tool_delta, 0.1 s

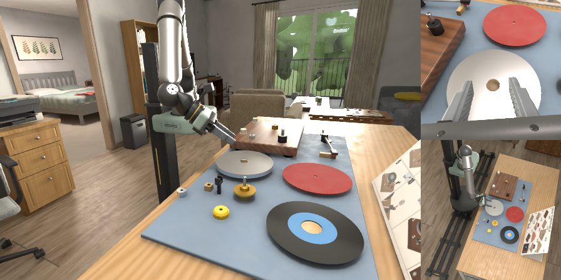R 53 230 662, 78 61 -9, -9 -3 -100, 46. Base. Camera 343, -1 33 94, 100 4 0

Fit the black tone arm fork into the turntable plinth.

R487552484487502511500
